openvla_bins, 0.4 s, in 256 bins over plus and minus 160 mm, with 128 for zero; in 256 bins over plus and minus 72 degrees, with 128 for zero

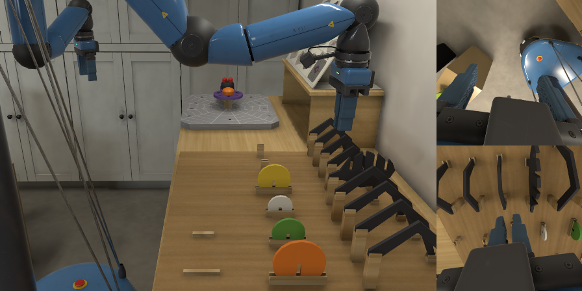R 263 -47 890, -2 92 39, 9 39 -92, 13. L -466 -254 1506, -1 92 39, 54 33 -77, 94. Base. Camera 470, 1 -92 -38

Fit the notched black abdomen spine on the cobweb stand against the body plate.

144 151 99 128 135 130 35 128 128 128 128 128 128 255 128 128 128
